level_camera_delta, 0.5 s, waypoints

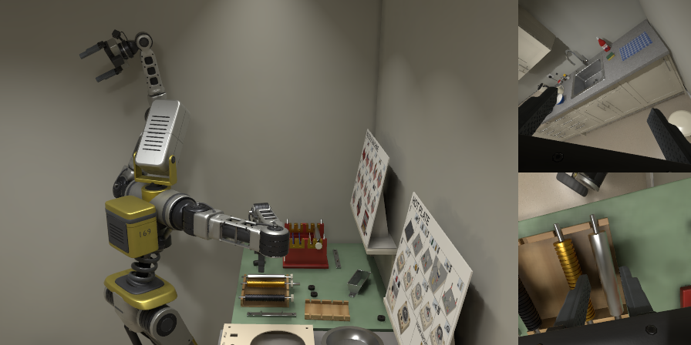R -2 874 1735, -1 100 0, 4 0 100, 37. L -602 182 1932, -89 42 -20, 21 75 63, 110. Base. Camera 1806, 0 29 96, 100 1 0

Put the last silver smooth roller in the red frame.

R500538500 L500500500 B500500500
